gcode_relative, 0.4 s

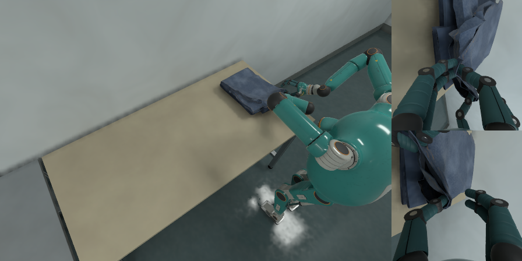R 522 -140 156, 85 24 -47, 46 11 88, 32, tips 0 -26 145, 12 23 147, -12 23 146. L 481 -48 108, 78 -9 -61, 61 -6 79, 0, tips 0 7 146, 12 -6 147, -12 -4 147. Base. Camera 40 963 1195, 44 -35 -83, -59 -81 3

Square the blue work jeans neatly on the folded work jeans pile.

T1 G91 G1 X1.7 Y-4.0 Z-0.1 A-0.3 B0.4 C-1.2 S29.3
T1 M100 (thumb) 0.0 0.9 0.0
T2 G91 G1 X0.7 Y6.1 Z7.7 A0.1 B-0.7 C0.4 S0.0
